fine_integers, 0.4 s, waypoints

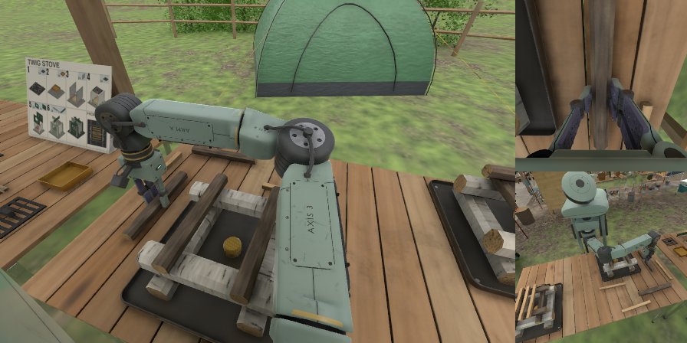R 448 477 24, 0 0 -100, -21 98 0, 28. Base. Camera 230 42 459, 67 38 -64, 49 -87 0
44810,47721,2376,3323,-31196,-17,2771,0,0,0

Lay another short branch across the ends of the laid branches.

44810,47721,2976,3319,-31202,-31,1767,35,41,0
